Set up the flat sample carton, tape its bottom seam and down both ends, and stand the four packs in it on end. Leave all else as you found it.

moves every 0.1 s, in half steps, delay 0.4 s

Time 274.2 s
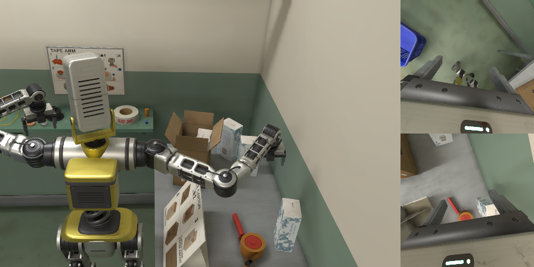C534 R599768581517594529598485491100e539738516 L340758614488598517583500556110e291724563

R549542439495500496500
R532528461
R515512484
hold
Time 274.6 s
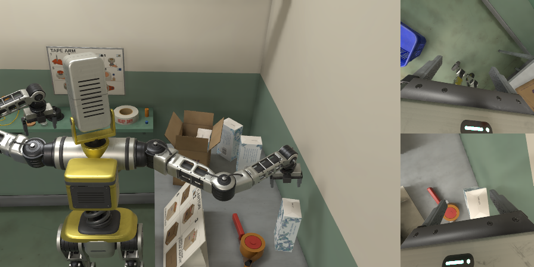C534 R614780560519595526598483492100e539740517 L340758614488598517583500556110e291724563

R500500500
hold
R500502500
R500512500
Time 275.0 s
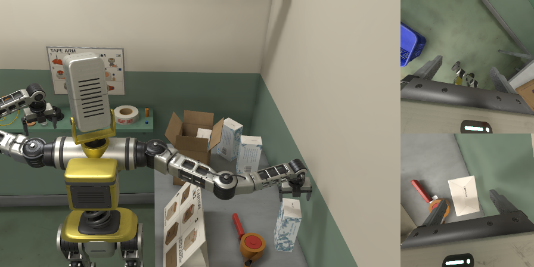C534 R620786553520595525598481493100e540740519 L340758614488598517583500556110e291724563

R500526500500502503500
R499542502501502506500
R499554502501502508500
R497560500501502508500
R497558500500502507500
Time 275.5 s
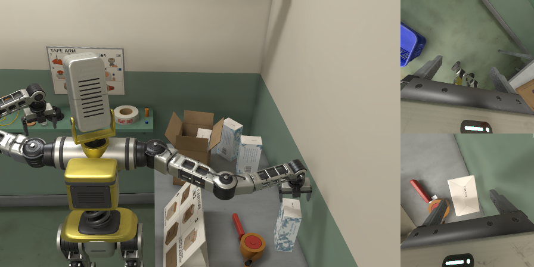C534 R620787553520595524598481493100e540741519 L340758614488598517583500556110e291724563

R498546499501502506500
R500532500502502504500
R500518500
hold
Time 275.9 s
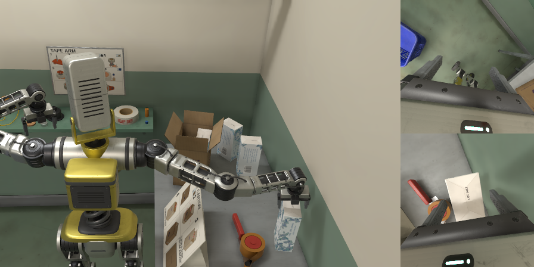C534 R619799553515596525599487491100e541746523 L340758614488598517583500556110e291724563

hold
R500498500500500500460
R500500500500500500460
R500500500500500500463
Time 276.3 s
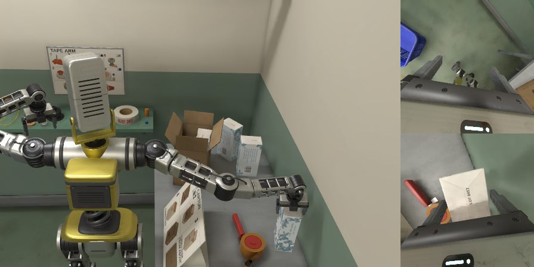C534 R619805553513596525599490490100e542748525 L340758614488598517583500556110e291724563

hold
hold
hold
hold
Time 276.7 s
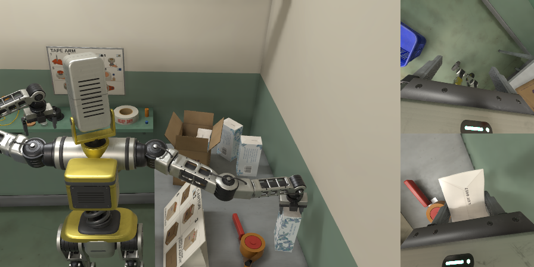C534 R619805553513596525599489490058e542748525 L340758614488598517583500556110e291724563

hold
hold
R499490502
R499476504
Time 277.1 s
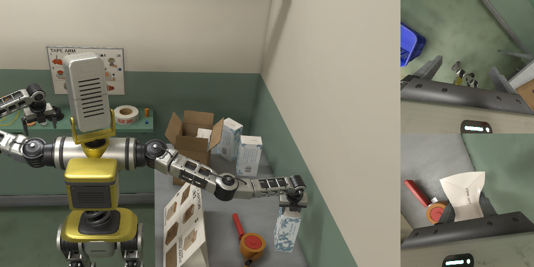C534 R619805553513596525599490490050e542748525 L340758614488598517583500556110e291724563

R495460516
R490446533
R482434557
R475428579
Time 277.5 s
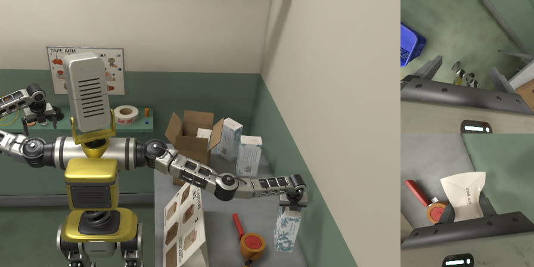C534 R619803553513596525599490490050e542747524 L340758614488598517583500556110e291724563

R469430597
R465438609500500500500
R460444615
R456448617
